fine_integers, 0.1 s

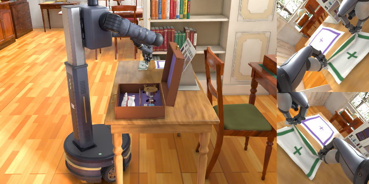R 495 -10 63, -1 1 -100, 92 -38 -1, 0, tips 15 39 125, 25 49 125, 6 50 126, -10 43 56, -22 42 51. L 607 125 64, 0 0 -100, -56 83 0, 0, tips 18 -43 124, 23 -57 124, 7 -50 126, -10 -43 56, -22 -42 51. Base. Camera -873 -1816 742, 53 75 -39, 81 -58 -2
49455,-995,6325,-26024,-17396,39,0,1532,3946,12528,2504,4907,12538,599,4960,12577,-1018,4319,5581,-2200,4180,5070,60661,12515,6420,9243,-29999,-58,0,1830,-4292,12443,2327,-5688,12406,681,-4975,12581,-992,-4253,5599,-2187,-4168,5070,0,0,0

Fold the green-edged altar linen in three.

49412,-1069,5309,-26025,-17402,29,0,1606,5366,12078,2204,4245,12261,543,4383,12266,-1031,4347,5570,-2126,4089,5142,60680,12522,5401,9246,-30016,-51,47,1614,-5278,12060,2294,-5500,12326,593,-4376,12236,-1010,-4204,5659,-2150,-4170,5061,-1,0,4
